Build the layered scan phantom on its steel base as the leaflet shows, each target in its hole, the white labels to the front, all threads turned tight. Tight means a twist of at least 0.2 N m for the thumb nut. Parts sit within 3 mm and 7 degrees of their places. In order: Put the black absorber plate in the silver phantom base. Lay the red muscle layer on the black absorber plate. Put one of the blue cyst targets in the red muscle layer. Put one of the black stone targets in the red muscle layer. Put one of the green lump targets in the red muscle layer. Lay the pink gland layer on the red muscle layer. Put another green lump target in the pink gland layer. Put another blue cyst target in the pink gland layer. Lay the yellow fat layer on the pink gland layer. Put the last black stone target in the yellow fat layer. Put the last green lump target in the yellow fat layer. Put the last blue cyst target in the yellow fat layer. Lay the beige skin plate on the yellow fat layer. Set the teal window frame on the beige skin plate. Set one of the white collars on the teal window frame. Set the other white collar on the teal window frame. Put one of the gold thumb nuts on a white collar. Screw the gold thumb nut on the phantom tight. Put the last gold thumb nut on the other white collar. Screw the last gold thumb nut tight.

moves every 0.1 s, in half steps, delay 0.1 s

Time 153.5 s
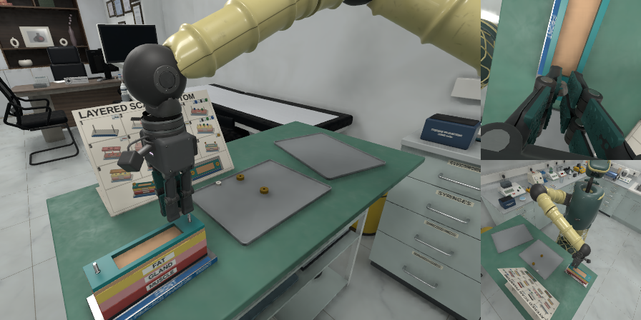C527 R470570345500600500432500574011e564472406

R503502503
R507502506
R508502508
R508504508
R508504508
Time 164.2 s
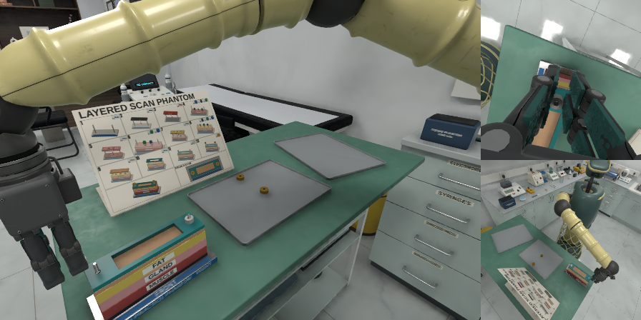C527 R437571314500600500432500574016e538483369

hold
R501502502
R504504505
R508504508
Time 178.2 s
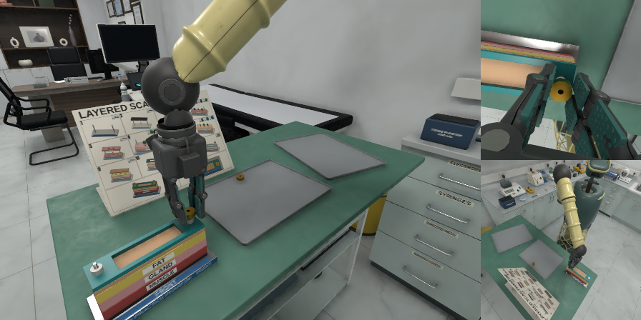C527 R474575349500600499588500548024e567444370

R503502501502606499500e495480411
R503502501503604501500
R502502499503590501500e496490428
R502502499502568499510e496498469
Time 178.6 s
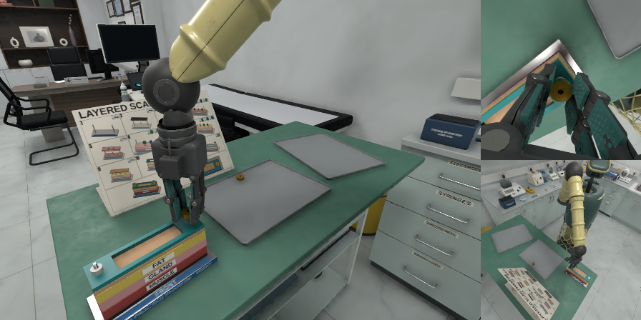C527 R474575349500600499596500473024e566439352

R503502501502536499500
R501500502500506500500
R499498498500474500500e502502525
R499500498500444500500
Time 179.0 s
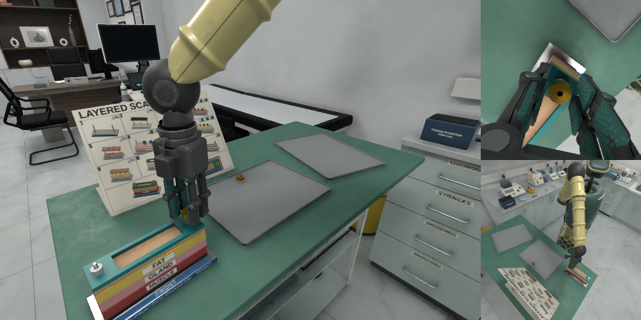C527 R474575349500600500589500454034e565439348

R500502500500416500500e505512568
R500500500500398500500
R500498500502390499500e504524587
R500500500502390499500
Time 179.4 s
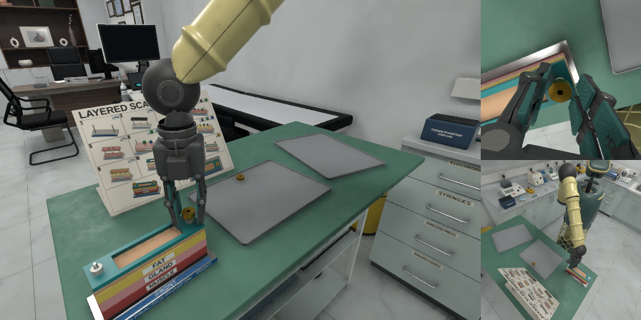C527 R474575349500600500598500518034e566441361

R500500500499390498500
R499500498499390498500e503538584
R499500498500390500500
R500500500500390500500e501544575
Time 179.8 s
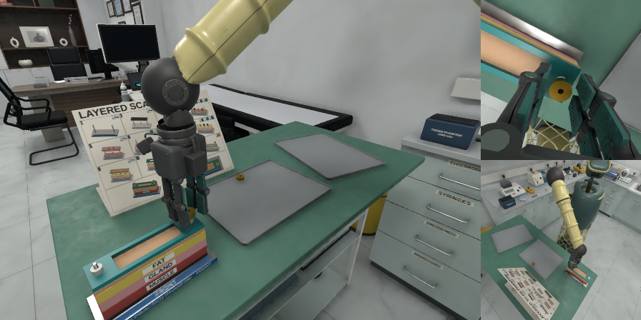C527 R474575349500600500553500585034e567448380

R500500500499390498500
R500502500501390497500e499548565
R499502498500390500500
R501500497500390500500e500548556
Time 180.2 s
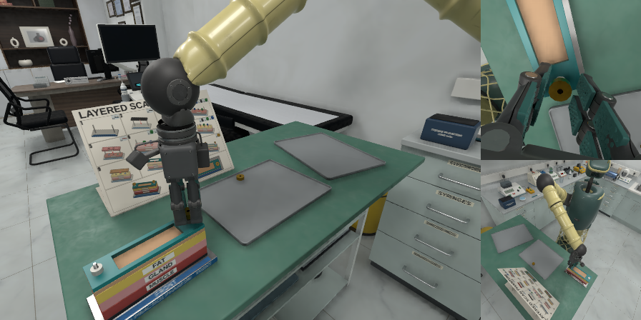C527 R474575349500600500473500596034e567458395

R502498499500388500500
R500500500500388500500e500550546
R499502498502390499500
R499502498502390499500e497548538
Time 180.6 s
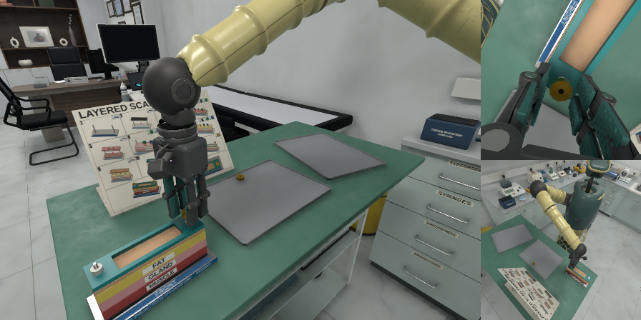C527 R474575349500600500411500545034e567468406

R499498498501390497500
R500500500499390498500e499546533
R500500500500390500500
R502502499500394500500e498542527
